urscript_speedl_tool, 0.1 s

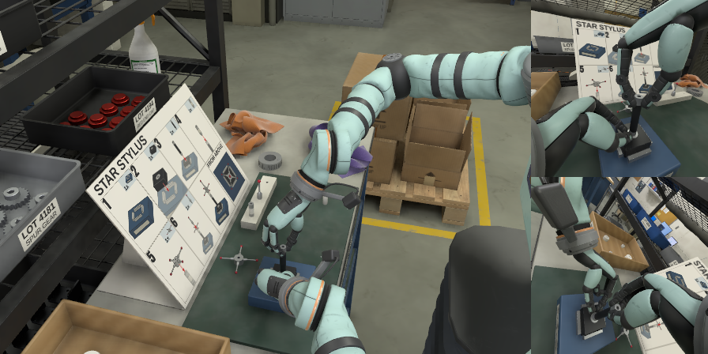R 23 664 683, 1 100 1, -91 1 -41, 3, tips 12 32 104, 20 47 105, 5 48 105. L 17 721 665, 20 67 72, 96 0 -28, 0, tips 15 -32 104, 14 -45 105, 5 -37 60. Base. Camera 1649, -1 59 81, 100 2 0

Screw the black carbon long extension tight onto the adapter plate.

speedl(in_tool([0.006, 0.002, -0.003, 0.00, 0.01, 2.04]), a=5) # right
rq_move(255) # right
set_thumb([0.000, 0.000, 0.000]) # right
set_index([0.000, 0.000, 0.000]) # right
set_middle([0.000, 0.000, 0.000]) # right
speedl(in_tool([0.000, 0.000, 0.000, 0.00, 0.00, 0.00]), a=5) # left
rq_move(255) # left
set_thumb([0.000, 0.000, 0.000]) # left
set_index([0.000, 0.000, 0.000]) # left
set_middle([0.000, 0.000, 0.000]) # left
set_base([0.000, 0.000, 0.00])
